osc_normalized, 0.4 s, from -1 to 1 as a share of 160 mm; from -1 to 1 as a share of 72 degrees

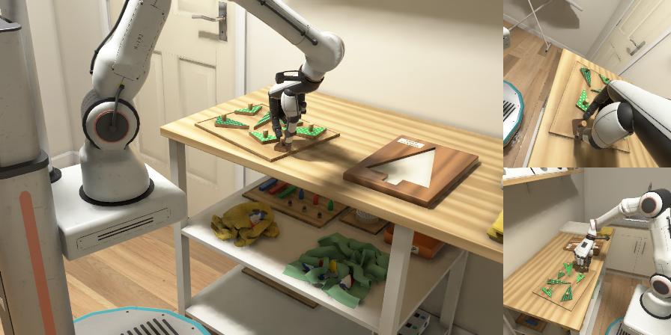R 533 -42 50, -1 -1 -100, 17 99 -1, 10, tips 21 44 177, 22 88 178, 9 62 106, -15 57 94, -30 55 85. Camera -398 -1090 639, 55 71 -44, 79 -61 1

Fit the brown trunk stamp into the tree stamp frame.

[-0.004, -0.002, -0.028, 0.000, 0.000, 0.000, 0.86, 0.000, 0.000, 0.000, 0.000, 0.000, 0.000, 0.000, 0.000, 0.000, 0.000, 0.000, 0.000, 0.000, 0.000, 0.000]
